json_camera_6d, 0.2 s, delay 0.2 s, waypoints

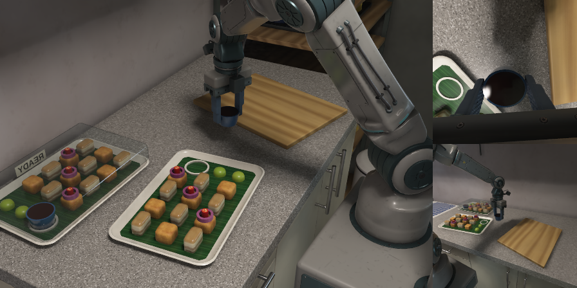R 29 -76 1220, 1 84 54, 80 -33 50, 57. Camera 682, 0 -85 -53
{"arm": {"position": [0.029, -0.076, 1.220], "rotation": [-0.600, -0.427, 0.676, 0.800, -0.331, 0.501], "gripper": 0.057}}

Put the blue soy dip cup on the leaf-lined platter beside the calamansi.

{"arm": {"position": [-0.031, -0.033, 1.153], "rotation": [-0.599, -0.423, 0.680, 0.801, -0.326, 0.503], "gripper": 0.055}}
